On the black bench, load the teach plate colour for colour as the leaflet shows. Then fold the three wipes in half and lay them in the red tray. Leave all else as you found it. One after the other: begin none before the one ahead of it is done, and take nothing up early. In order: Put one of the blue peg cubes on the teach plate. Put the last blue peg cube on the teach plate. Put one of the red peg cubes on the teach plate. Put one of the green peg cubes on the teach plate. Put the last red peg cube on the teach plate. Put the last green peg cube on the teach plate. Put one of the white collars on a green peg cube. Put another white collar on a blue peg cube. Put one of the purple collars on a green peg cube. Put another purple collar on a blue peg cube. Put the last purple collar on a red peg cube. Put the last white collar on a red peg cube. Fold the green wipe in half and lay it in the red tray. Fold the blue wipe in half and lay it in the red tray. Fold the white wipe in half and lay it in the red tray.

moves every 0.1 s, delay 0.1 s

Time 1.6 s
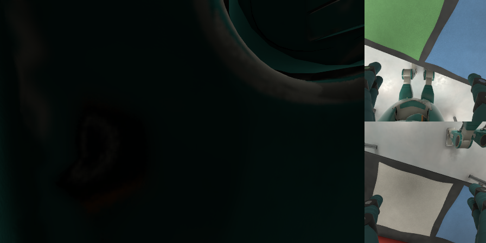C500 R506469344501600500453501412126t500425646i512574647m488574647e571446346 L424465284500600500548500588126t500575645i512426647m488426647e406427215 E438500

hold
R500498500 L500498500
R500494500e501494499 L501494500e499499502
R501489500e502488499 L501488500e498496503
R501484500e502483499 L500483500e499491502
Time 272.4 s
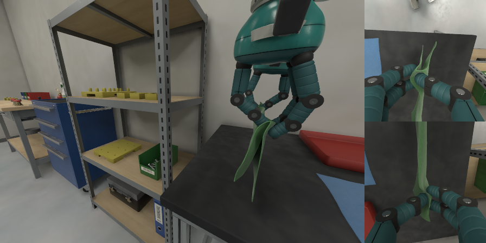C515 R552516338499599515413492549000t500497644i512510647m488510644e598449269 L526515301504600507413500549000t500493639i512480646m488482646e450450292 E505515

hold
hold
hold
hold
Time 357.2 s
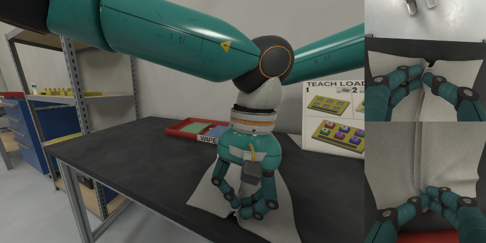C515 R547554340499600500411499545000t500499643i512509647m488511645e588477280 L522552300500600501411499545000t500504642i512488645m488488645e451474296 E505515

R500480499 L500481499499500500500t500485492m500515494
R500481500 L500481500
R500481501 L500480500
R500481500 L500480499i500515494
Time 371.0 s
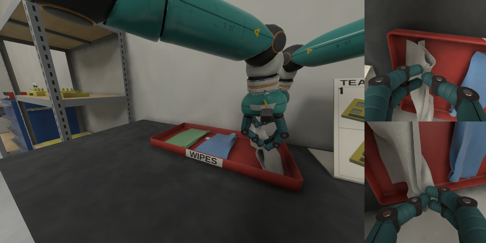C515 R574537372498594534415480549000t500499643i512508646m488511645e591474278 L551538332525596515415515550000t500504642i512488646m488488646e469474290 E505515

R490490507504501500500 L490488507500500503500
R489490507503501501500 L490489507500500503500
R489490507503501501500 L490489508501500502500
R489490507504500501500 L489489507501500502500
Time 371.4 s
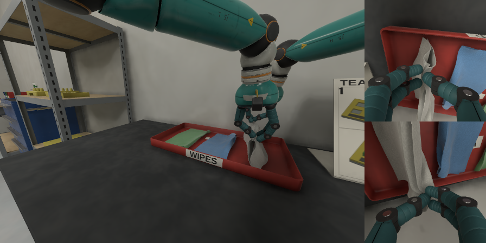C515 R569532375497592539416477549000t500499643i512508646m488511645e589473279 L546533335522596516414511550000t500504642i512488646m488488646e468471291 E505515

R489490507504500501500 L489489507500500502500
R489490507504501501500 L489489507500500503500
R489490507504501501500 L489489507501500503500
R489490506504501501500 L488490506501500503500
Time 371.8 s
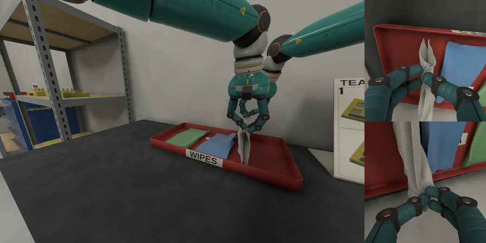C515 R564528378496590544417473548000t500499643i512508646m488511645e587471280 L541528338518597516414508550000t500504642i512488646m488488646e466468292 E505515

R488490506504501501500 L488490506
R488490506504501501500 L489490507500500502500
R490491506 L490490507501500502500
R492492506502500500500 L491492505
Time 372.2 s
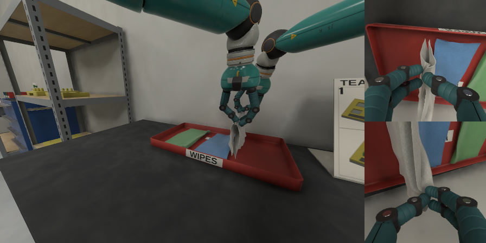C515 R560524381496587549418469548000t500499643i512508646m488511645e586469281 L536524341515597517413505550000t500504642i512488646m488488646e464465292 E505515

R493493504 L492494504
R495495503501501501500 L495495503500499501500
L498497501
R500500501500500500500
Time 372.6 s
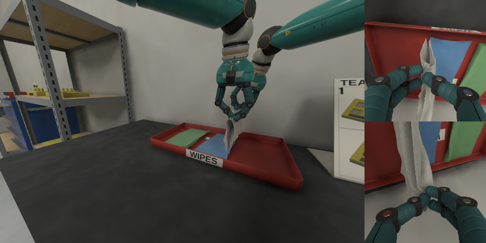C515 R557521383495586551418467548000t500499643i512508646m488511645e583468282 L533521343514597518413503549000t500505642i512488646m488488646e462463292 E505515

R500500500
hold
hold
hold
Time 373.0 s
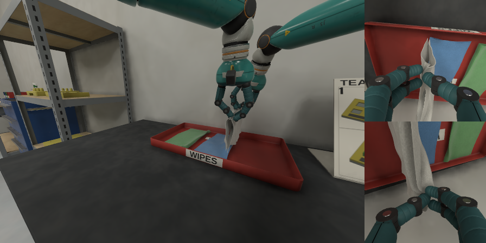C515 R557521383495586551418468547000t500499643i512508646m488511645e583468282 L533521343514597518413503549000t500505642i512488646m488488646e462463292 E505515

hold
hold
hold
hold
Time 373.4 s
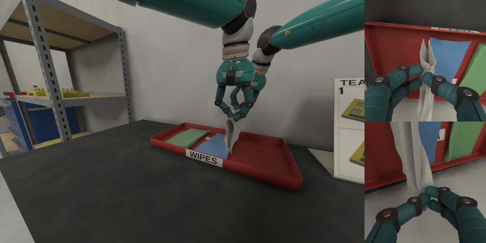C515 R557521383495586551418468547000t500499643i512508646m488511645e583468282 L533521343514597518413503549000t500505642i512488646m488488646e462463292 E505515

hold
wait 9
R501503500 L500503500
R501507500 L501506500500501500500
R501511501499499500500 L501510500
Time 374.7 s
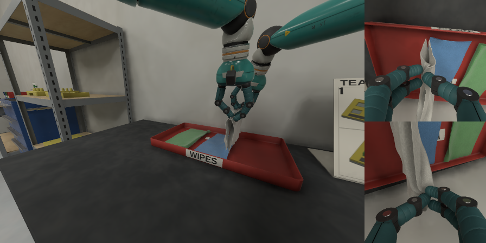C515 R557521383495586551418468547000t500499643i512508646m488511645e583469282 L533521343514597518413503549000t500505642i512488646m488488646e462463292 E505515

R501513501499499501500 L502512500499500500500
R503514500 L503513499499500500500
R505513499499500501500 L505512498
R507511497498499501500 L507510497
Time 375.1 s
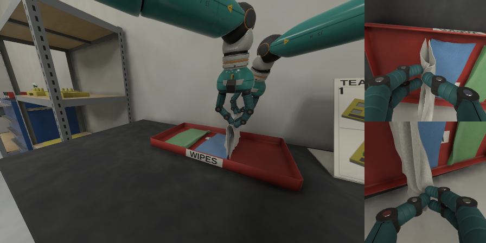C515 R557527383494587550418467547000t500499643i512508646m488511645e583472282 L534526343514598517413504550000t500505642i512488646m488488646e463466292 E505515

R508510495498499500500 L509508495
R511509494498499500500 L510507494501500500500
R511508494497499500500 L510507493501500499500
R511507495497499500500 L510507493
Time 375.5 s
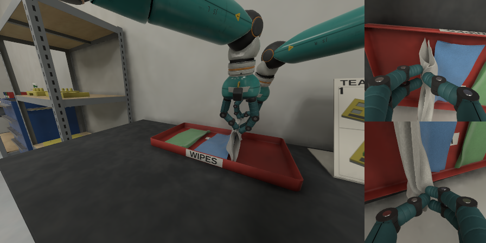C515 R561531381493588547418468547000t500499643i512508646m488511645e585474281 L537530341514598517413503550000t500505642i512488646m488488646e466468291 E505515

R511507495497499500500 L510506494500500499500
R511507494497500500500 L510506494500500498500
R511507494498500499500 L510506494
R509507494498499498500 L509506495500500498500
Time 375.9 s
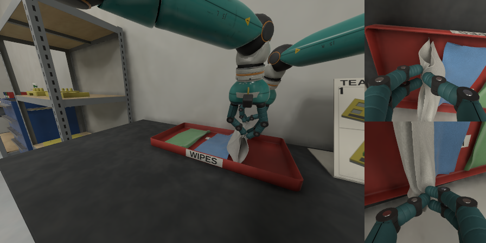C515 R566535378492590543417470548000t500499643i512508646m488511645e587475280 L542533338516597518413505550000t500505642i512488646m488488646e468470291 E505515

R508506495498499499500 L508505495
R507504497498500499500 L506504496
R505502498 L505503497500500499500
R502501499
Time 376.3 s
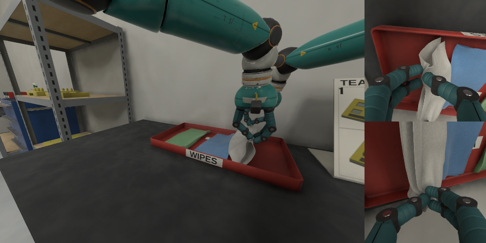C515 R569537376493591540416473548000t500499643i512508646m488511645e588476280 L545535336517597518414506550000t500504642i512488646m488488646e471471290 E505515

R501501499
hold
hold
hold
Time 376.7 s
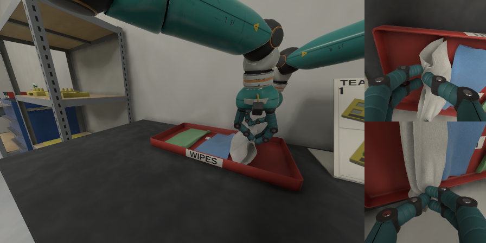C515 R570537376494592540416474548000t500499643i512508646m488511645e589476279 L546535336518597518414507550000t500505642i512488646m488488646e470472290 E505515

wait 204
R502502499499500500500 L502502499
R504503498498500499500 L504504498500500499500
R506506497498500499500 L506506496500500498500
R508507496498499499500 L508507495499500498500
R509508496497500499500 L508509494499500498500
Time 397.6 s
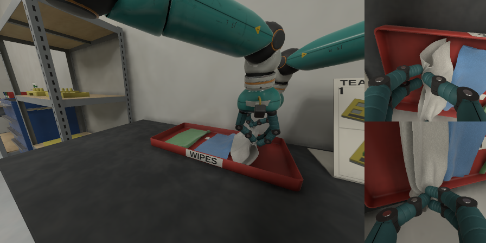C515 R571538375495592538416475548000t500499643i512508646m488511645e589476279 L547537335519597518414508550000t500504642i512488646m488488646e471473290 E505515

R509507496497500499500 L509509495500500497500
R508508496497500498500 L508509496500500497500
R508508496498500498500 L508508495500500498500
R507508496498500498500 L508509495500500497500
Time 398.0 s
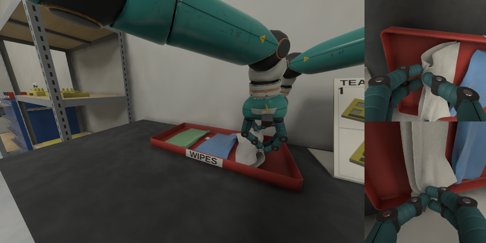C515 R576542373497594534415479549000t500499643i512508646m488511645e588478279 L552541333523596517414512550000t500504642i512488646m488488646e472475289 E505515

R508508495498500498500 L507510495500500497500
R507509496497499497500 L507510495500500497500
R507509496497499497500 L507509495500500497500
R506510496497500498500 L507510496500500497500
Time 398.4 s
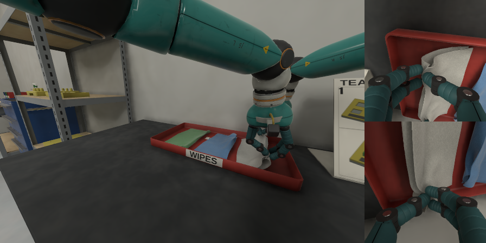C515 R579546371500595530414484549000t500499643i512508646m488511645e588479279 L555545331527595517415516550000t500504642i512488646m488488646e473478289 E505515

R506510496498500498500 L506510496500500498500
R505510497498500498500 L506510496
R505508498498500498500 L505509497501500499500
R503506499498500498500 L504507498
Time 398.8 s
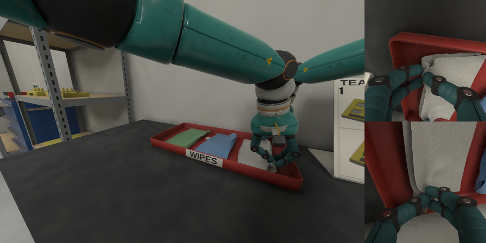C515 R581550369502596527414488549000t500499643i512508646m488511645e587481280 L558549329530594517415518550000t500504642i512488646m488488646e474481288 E505515

R502505499 L502505499500499499500
R501502499499500499500
R501501500 L500501499500500499500
hold
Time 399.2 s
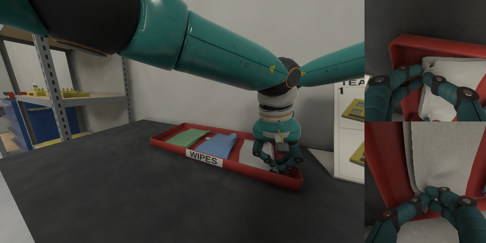C515 R583552368505597524414492550000t500499643i512508646m488511645e586482280 L559552328531593518415519549000t500504642i512488646m488488646e475483287 E505515

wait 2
Rm500488495
Rt500509494i500489495m500493497 Lt500492496i500509496m500509496
Rt500491500i500504499m500503500 Lt500508501i500498499m500498499
Rt500479502i500514500m500511502 Lt500518503i500490501m500490501
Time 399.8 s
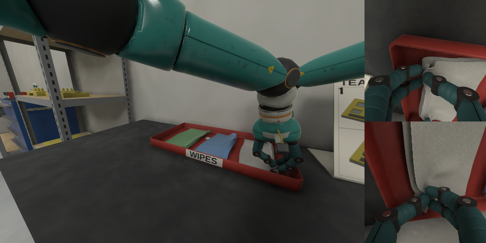C515 R583552369505597524414492550000t500498643i512508646m488511645e585482281 L559552328532593518415519549000t500505642i512488646m488488646e474483288 E505515

Rt500477502i500516500m500513502 Lt500520503i500488501m500488501
Rt500484502m500509502 Lt500513502
Rt500494500i500505500
Rt500499500m500501500 Li500499500m500499500
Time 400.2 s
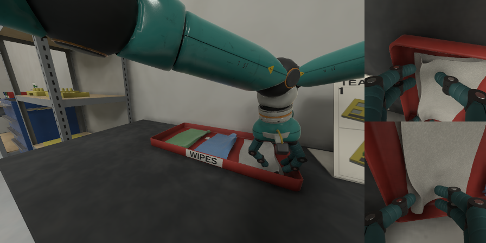C515 R583552369505597524414492550028t500477645i512522646m488522647e585482281 L559552328532593518415519549028t500523645i512478646m488478646e474482288 E505515

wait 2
R501496499 L501496500
R502491499 L502491500
R502485498 L502485499
R500482497 L501482499
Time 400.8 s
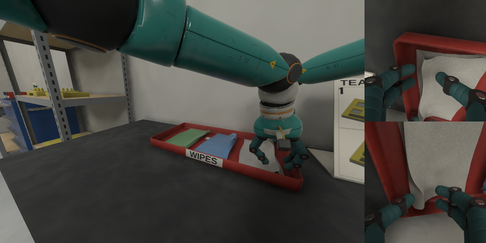C515 R583550368505597525414492550030t500476645i512523646m488523647e586481280 L560549328532593518415519549030t500524645i512477646m488477646e474481288 E505515

R499480497 L500481499
R498480497 L499481499
R495481497500500501500 L497481500500500502500
R493482497501500502500 L494481500499500503500
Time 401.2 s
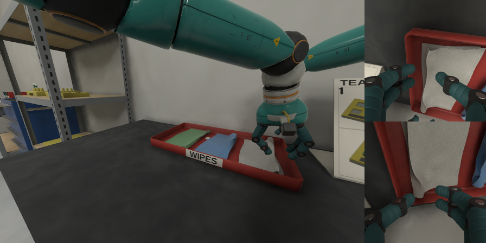C515 R583541367505597525414492550030t500476645i512523646m488523647e590476279 L559540328531593518415519549030t500524645i512477646m488477646e473476288 E505515

R491482498501500502500 L492483499499500504500
R489483498500500502500 L490483499499501504500
R488484497500500503500 L489484498499501504500
R488483497501499503500 L489484499499500504500
